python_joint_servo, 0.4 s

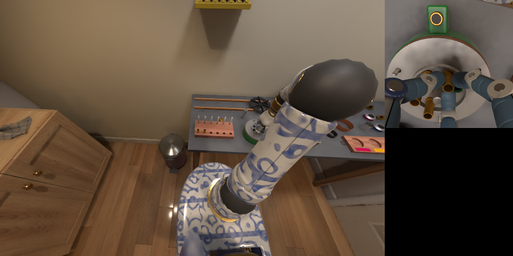R joints 36 16 -2 117 2 45 -106, 372 -242 84, 2 -1 -100, 41 91 0, 12, tips 0 -14 146, 11 7 146, -14 7 146. Torso joints 537. Base. Camera 11 147 672, 56 -3 -83, -5 -100 0
arm.servo_j([0.630, 0.285, -0.041, 2.047, 0.030, 0.789, -1.843])
arm.gripper.move(0.012)
arm.move_thumb(0.000, -0.014, 0.146)
arm.move_index(0.011, 0.007, 0.146)
arm.move_middle(-0.014, 0.007, 0.146)
torso.move(0.537)
base.move(0.000, 0.000, 0.000)

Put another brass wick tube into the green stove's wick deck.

arm.gripper.move(0.019)
arm.move_thumb(0.000, -0.018, 0.146)
arm.move_index(0.015, 0.009, 0.146)
arm.move_middle(-0.016, 0.009, 0.147)
